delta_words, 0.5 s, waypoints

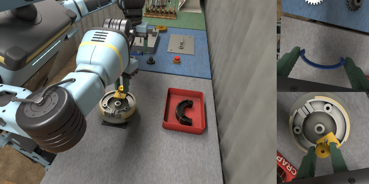R -55 441 527, 1 100 -1, -83 1 55, 27. L -16 417 754, 0 100 0, 98 0 -21, 86. Base. Camera 548, 1 66 75, 100 -1 0

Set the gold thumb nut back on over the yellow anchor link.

R left 9 down 1 away 1 ccw 4 close 5 L right 0 close 6
